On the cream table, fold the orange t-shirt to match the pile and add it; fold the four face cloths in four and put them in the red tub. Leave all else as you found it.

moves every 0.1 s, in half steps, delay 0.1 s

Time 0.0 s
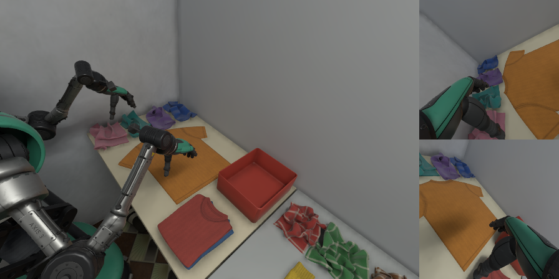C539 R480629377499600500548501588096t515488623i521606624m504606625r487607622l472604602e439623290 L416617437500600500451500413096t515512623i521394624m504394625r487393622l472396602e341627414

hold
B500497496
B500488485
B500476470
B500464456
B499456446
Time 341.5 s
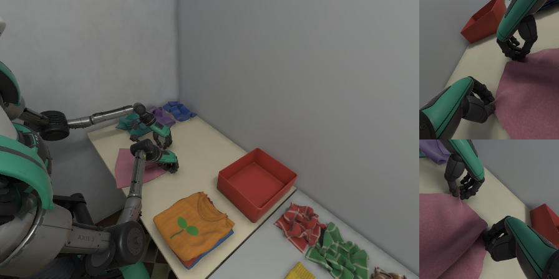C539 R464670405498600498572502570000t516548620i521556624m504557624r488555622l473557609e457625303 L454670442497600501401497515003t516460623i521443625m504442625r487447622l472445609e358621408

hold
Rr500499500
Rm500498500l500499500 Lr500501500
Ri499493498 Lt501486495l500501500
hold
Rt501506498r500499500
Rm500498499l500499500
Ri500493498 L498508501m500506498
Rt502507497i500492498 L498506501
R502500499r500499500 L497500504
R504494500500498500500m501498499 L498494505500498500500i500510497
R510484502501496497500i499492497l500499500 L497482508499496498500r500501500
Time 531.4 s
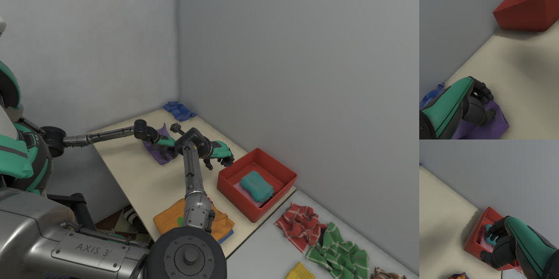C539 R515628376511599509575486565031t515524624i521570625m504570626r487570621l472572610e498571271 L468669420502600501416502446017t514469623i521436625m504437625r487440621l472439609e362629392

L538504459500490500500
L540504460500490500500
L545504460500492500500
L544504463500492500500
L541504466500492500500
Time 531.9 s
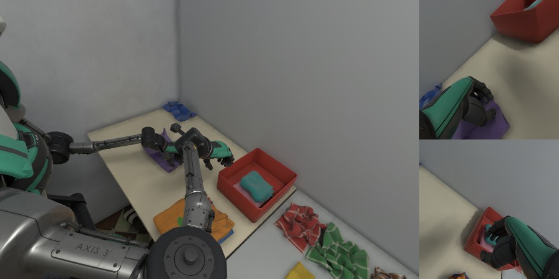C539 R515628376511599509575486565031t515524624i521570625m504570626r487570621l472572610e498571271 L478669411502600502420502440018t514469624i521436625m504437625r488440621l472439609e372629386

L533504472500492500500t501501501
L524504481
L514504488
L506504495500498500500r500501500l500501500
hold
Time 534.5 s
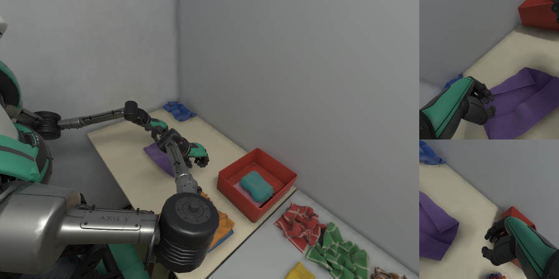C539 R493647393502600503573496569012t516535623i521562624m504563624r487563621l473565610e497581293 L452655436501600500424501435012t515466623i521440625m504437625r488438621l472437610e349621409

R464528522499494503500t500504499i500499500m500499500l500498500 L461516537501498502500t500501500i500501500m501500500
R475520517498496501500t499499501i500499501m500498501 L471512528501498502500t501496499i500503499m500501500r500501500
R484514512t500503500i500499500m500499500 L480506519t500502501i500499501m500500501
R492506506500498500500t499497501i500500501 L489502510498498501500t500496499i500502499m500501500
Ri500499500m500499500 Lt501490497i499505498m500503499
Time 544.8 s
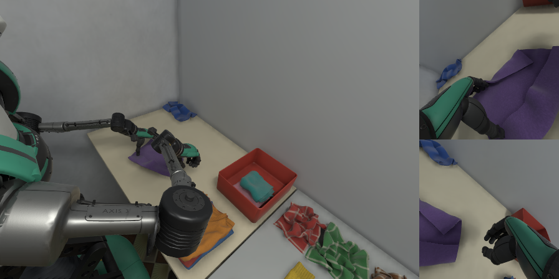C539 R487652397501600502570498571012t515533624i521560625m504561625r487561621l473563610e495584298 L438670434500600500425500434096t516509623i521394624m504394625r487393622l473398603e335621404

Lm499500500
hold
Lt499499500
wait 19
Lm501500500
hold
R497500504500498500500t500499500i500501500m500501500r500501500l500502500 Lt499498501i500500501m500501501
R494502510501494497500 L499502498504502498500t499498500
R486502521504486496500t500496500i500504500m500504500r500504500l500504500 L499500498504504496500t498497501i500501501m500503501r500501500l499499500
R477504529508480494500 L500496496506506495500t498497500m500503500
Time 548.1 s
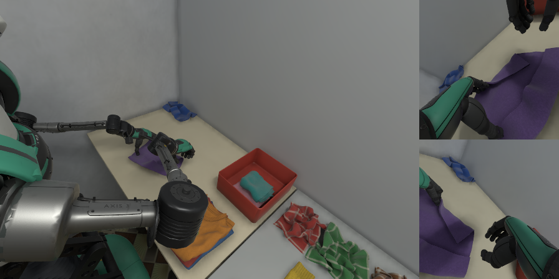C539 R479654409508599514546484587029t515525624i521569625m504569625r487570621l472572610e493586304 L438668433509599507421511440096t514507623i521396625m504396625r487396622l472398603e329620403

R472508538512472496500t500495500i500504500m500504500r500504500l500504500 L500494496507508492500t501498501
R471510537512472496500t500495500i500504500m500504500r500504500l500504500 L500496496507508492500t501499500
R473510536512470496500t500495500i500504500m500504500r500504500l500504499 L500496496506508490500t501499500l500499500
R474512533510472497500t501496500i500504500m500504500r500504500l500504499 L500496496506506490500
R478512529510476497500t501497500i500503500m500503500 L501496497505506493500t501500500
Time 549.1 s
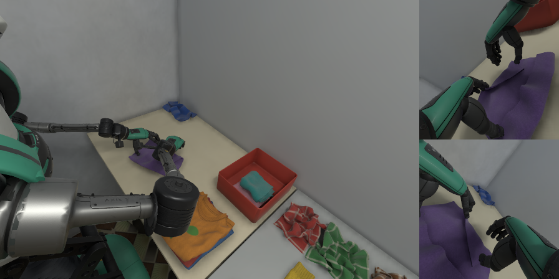C539 R469661422504595530512470595046t515517624i521577625m504578625r487577621l472580609e488591310 L438666432522597514418526450095t516506623i521396625m504396625r487396622l473399604e323618402

R496522502
R498514501 L500500500501500497500
hold
hold
Lt500499500
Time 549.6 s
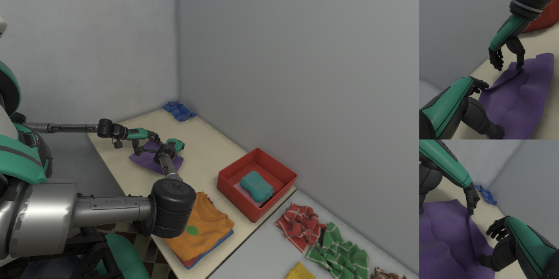C539 R468665423503595530511470595046t515517624i521577625m504578625r487577621l472580609e487593310 L438665432523596515418527450095t516506623i521396625m504396625r487396622l472398604e323618401

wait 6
Lt499499501
hold
hold
hold
hold
hold
R500502500 L500502500
R500504500
R498504501
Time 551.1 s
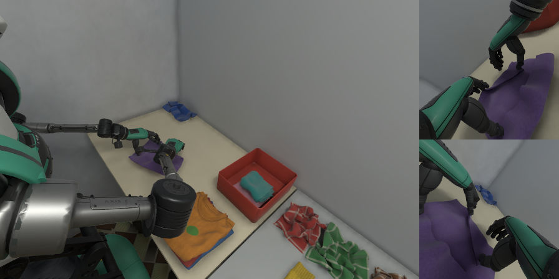C539 R469665423503595530511470595046t515517624i521577625m504578625r487577621l472580609e487593310 L438665432523596515418527450095t516506624i521396625m504396625r487396622l472398604e323618401

hold
R501502502
R501504502 L500502500
Lt500500499
R500502500
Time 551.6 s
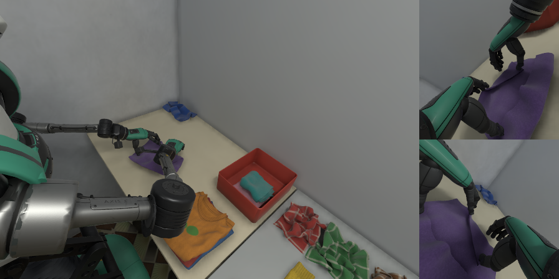C539 R468666423503595530511470595046t515517624i521577625m504578625r487577621l472580609e486594311 L438666431523596515418527450094t515505624i521396625m504396625r487396622l472398604e323618401

R500502500
R501504502
Lt500499501
R501502502 L501502502
R502502499t500499501
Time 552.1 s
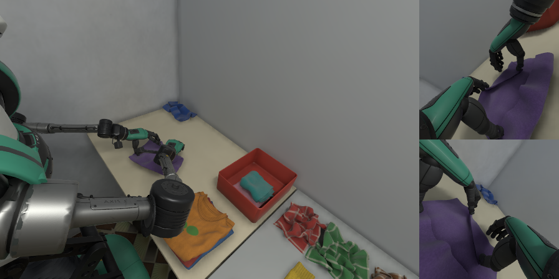C539 R468666423503595530512470595046t515516624i521577625m504578625r487577621l472580609e486594311 L438666431523596515418527450095t515506624i521396625m504396625r487396622l472398604e323618401

R504504500 Lt500499500
R510504502500502500500t499499501 Lt500499500
R517502503500506500500
R524502504502508499500
R530502503502510499500
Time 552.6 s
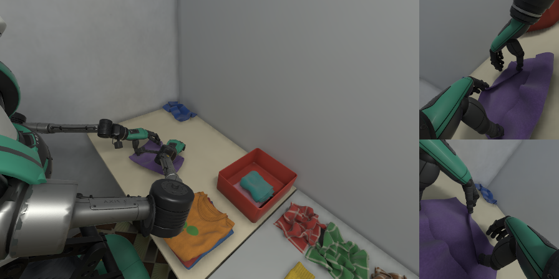C539 R471666424504595530514470594046t516517625i521577625m504578625r487577621l472580609e486595311 L438666432523596515418527450095t516506624i521396625m504396625r487396622l472398604e323618401

R535502503500512500500
R539502503499512498500t498498499
R539500503500512500500t497498499 Lt500501500
R542500504502514499500
R539498503502514499500t496499500
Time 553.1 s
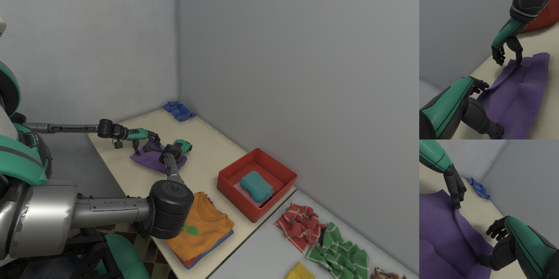C539 R479666424507595530523469592047t516516624i521577625m504578625r487577621l472580609e486596310 L438666432523596515418527450093t516504624i521396625m504396625r487396622l472398604e323618401

R535500503499512498500
R533498504499510498500 L500502500
R529498504500508500500t498500500 Lt499501499
R523498502502508499500
R514500502502506499500t501501500
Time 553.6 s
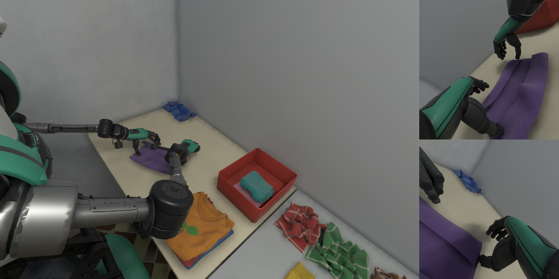C539 R488666425510595529531469590047t513515624i521577625m504578625r487577621l472580609e485596311 L438666432523596515418527450094t516505624i521396625m504396625r487396622l472398604e323618401

R508500503t502501500
Lt499500501
Lt499499501
Lt499500500
hold
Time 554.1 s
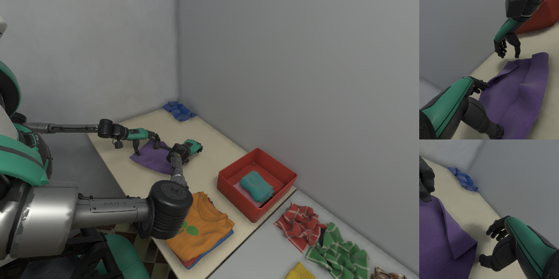C539 R489666425511595529533469589047t514516624i521577625m504578625r487577621l472580609e485596311 L439666432523596515418527450094t516505624i521396625m504396625r487396622l472398604e323618401

L500502500
hold
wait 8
R497488499
R492478497498498501500
R487468497
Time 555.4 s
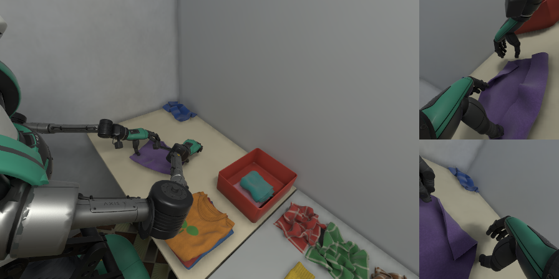C539 R489665425511595529533468589047t514516624i521577625m504578625r487577621l472580609e486595311 L439666432523596515418527450094t515505623i521396625m504396625r487396622l472398604e323618401

R481470498498494501500 Lt500501500
R471478501501492502500
R460490504501488502500
R453500508500486500500
R450502512500484500500
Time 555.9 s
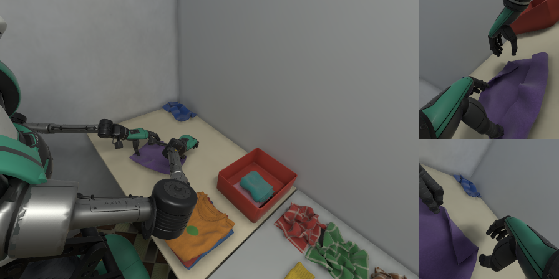C539 R482660425508595530527469591047t514516624i521577625m504578625r487577621l472580609e487593310 L439666432523596515418527450094t516505624i521396625m504396625r487396622l472398604e323618401

R462508508
R478514504500496500500e494502510
R489522501e493506508
R494526501500498500500e489512505
R496528500
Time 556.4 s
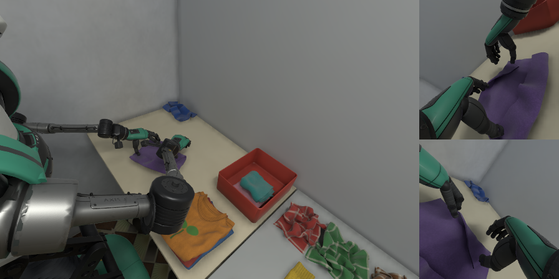C539 R475663427507595530521469593047t514516624i521577625m504578625r487577621l472580609e485595313 L439666432523596515418527450094t516505624i521396625m504396625r487396622l472398604e323618401

R500520500
R498512501
hold
Rt501500500
hold
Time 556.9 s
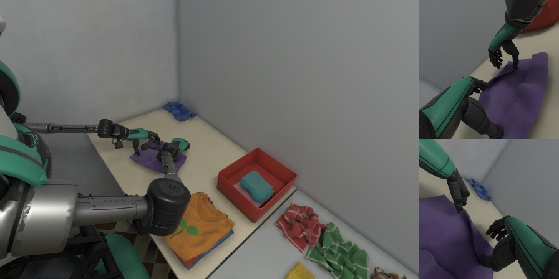C539 R474666427507595530521469593045t515517625i521577625m504578625r487577621l472580609e484597313 L439666431523596515418527450094t516505624i521396625m504396625r487396622l472398604e323618401

hold
hold
Rt501499501
hold
R500502500t502499501
hold
Rt502498500
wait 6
Rt501497500 Lt500501500
R503502501500502500500
R504502500
R511502499500504500500
R517502498500504500500
R526502498500506500500
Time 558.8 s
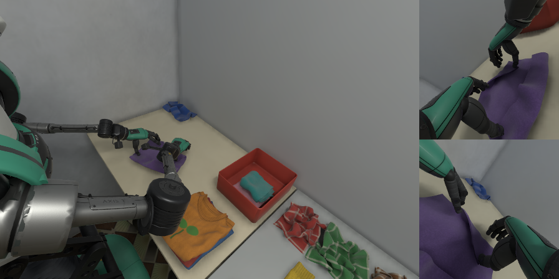C539 R476666427507595530523469592047t517516624i521577625m504578625r487577621l472580609e484597313 L438666432523596515418527450094t516505624i521396625m504396625r487396622l472398604e323618401

R530502498500508500500
R535502498500510500500t498498500
R538502499500510500500t497499500
R539502498501510497500t496499500
R539500498501508497500
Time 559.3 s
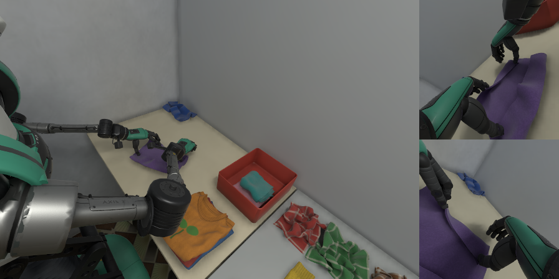C539 R484666427509595529530469590047t518515624i521577625m504578625r487577621l472580609e484597312 L438666432523596515418527450094t516505624i521396625m504396625r487396622l472398604e323618401

R538500496500508500500t495500500
R538500496500510500500
R529500499500508500500t499501500
R524500499500506500500t501501500
R518500500502504499500t502501500
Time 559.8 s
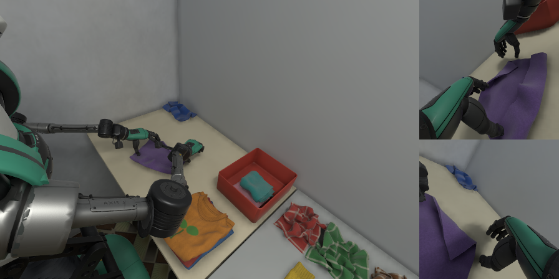C539 R492667426511595528536470588047t513515624i521577625m504578625r487577621l472580609e484597312 L439666432523596515418527450094t516505624i521396625m504396625r487396622l472398604e323618401

R513502500502504499500
R507502501
R503500501
hold
hold
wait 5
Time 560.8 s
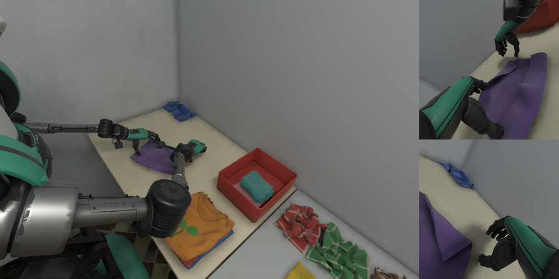C539 R494667426512595529537469587047t515516624i521577625m504578625r487577621l472580609e484597312 L439666432523596515418527450094t516505624i521396625m504396625r487396622l472398604e323618401

R500500500 Lt500501499
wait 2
L500502500t501500500
Lt501500501
hold
Rt500501500m500499500r500499500l500499500 Lt501499501i500501500m500504500r500503500l500502501
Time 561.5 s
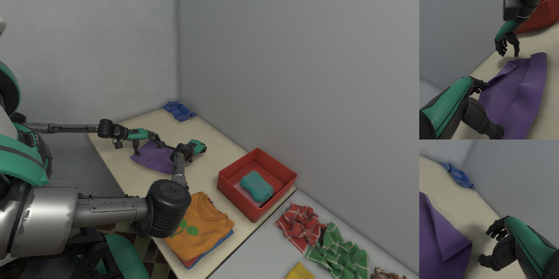C539 R494667426512595529537469587047t515516624i521577625m504578625r487577621l472580609e484597312 L439666432523596515418527450094t516505624i521396625m504396625r487396622l472398604e323618401

R497492499497502499500t500504500i500498500 L500496500500500500500t501499500m500501500r500501500l499500500
R492480497496504500500t501508499i500496499m500498499r500497500l500497500 L500488500498498501500i500502500m500503500r500503500l500501501
R486466494495506503500t500501500i500499500m500499500 L499474503497496504500t500498501i500503500
R478458491493508504500t500506499i500497500m500497500r500496500l500495500 L500462504496492504500t499498502i500502500m500501500r501500500l500501500
R471462487491508504500t500501500i500499500l500497500 L499460507495490507500t499496501m500501500r500504500l500502501
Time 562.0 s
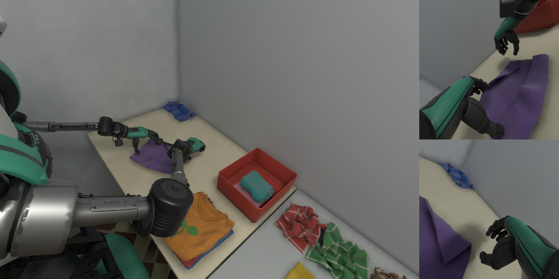C539 R491661425512596525541472587040t515520624i521575625m504576625r487574622l472576609e486594311 L438662432520597513419524447089t516503625i521400625m504399625r487399622l473401605e323617402

R465476488490508503500t500502500i500499500m500499500r500496500l500496500 L499468507495490507500t499501499i500502500r500500499l500498499
R461490488491510504500t500507499i500496499m500498499r500496500l500497500e500492509 L495476512495488507500t499500499i500506500m500506500r500504500l500499500
R449496492491512504500t500503500i500496500m500495500l500497500 L493480517495486507500t499499499r500505500l500502501
R440500492491512504500t500503500r500496500l500496500 L489484523495486507500t500496500i500506500m500506500l500507503
R432500494491512504500t500501501i500498501m500496501 L487484527495486507500t500496500i500504500m500505500r500505500l500503502
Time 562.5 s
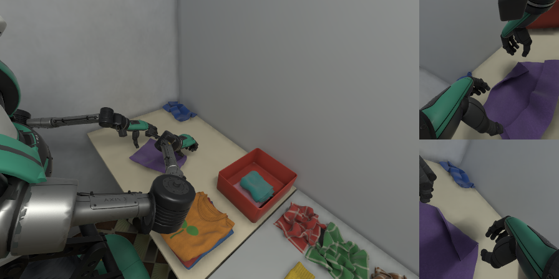C539 R480658422510598517549480585029t515526624i521570625m504570625r487569621l472571609e485594313 L437656435513599510424517438079t515500624i521407625m504405625r488405622l472403606e327618404

R434500493491512504500i500497500m500495500r500496500l500496500 L485486532493484508500t500495500i500506500m500505500r500505500l500505502
R436500496493512504500t500503500i500496500m500495500 L486488534493482508500m500505500r500505500
R445502496494512505500t500503500i500495500m500495500r500497500l501497500 L487492533494482505500t500496500i500505500m500505500r500505500l500505502
R454500498496510504500t500503500 L487494529496484504500t500496500m500505500r500505500l500503501
R469506500496508502500t500501500i501500500m500499500e487502518 L489498528496484504500t500496500i500504500m500505500r500505500l500504500
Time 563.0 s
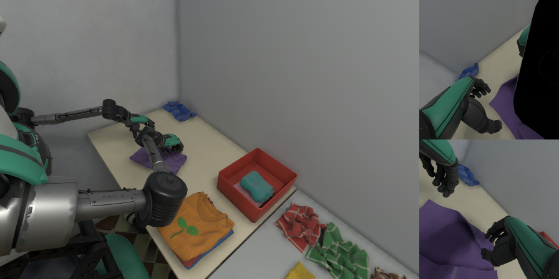C539 R465658420508599510558487580019t515530624i521564625m504563625r487564621l473566609e480597318 L433653443506600506433509426066t515494624i521414625m504413625r488412622l473411609e329618406

R478516500496506502500t500508498i500497499m500497499r500499500l500499500 L491500527496484504500t500496500i500503500m500504500r500504500
R487528500496504502500t500501500i500499500m500499500 L493504526496484504500t500496500i500504500m500504500r500504500l500503500
R490540498496504502500t500506498i499496499m500498499 L495506525496484504500t500496500i500503500m500503500r500504500l500502500
R491540500t501511497i499493499m500497499 L495506522496486504500t499500500i500501500m499500500l500502500
R493532499498502501500t500499500i500501500m500499500 L497506517497490504500t500495500i500503500m500501500
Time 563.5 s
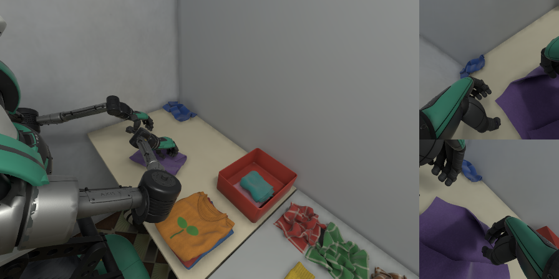C539 R461666420507600507562490578008t516537622i521560624m504561624r487563621l473565609e476600321 L431654450502600502443503418056t515489624i521418625m504418625r488419622l473416609e333619407

R497520499t500502500i500499500m500499500 L499502512498494501500t500498500i500501500m500501500
Rt499492503i501503501m500502501 Lt500495500i500503500
Lt501488499i500506500m500504500
Lt500500499i500499500m500501500
Rm500501500 Lt500503500i500498500
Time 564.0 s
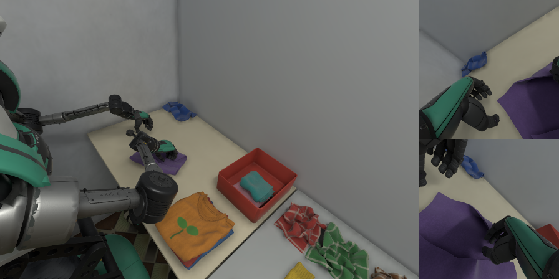C539 R461668420506600507562491578014t515533625i521562625m504562625r487563621l473565609e475601321 L431655451501600501445502416043t516480624i521423625m504421625r488419622l473417609e334619407

R500500500t500499500
R500504500
R500506500
R500508500
R500510500
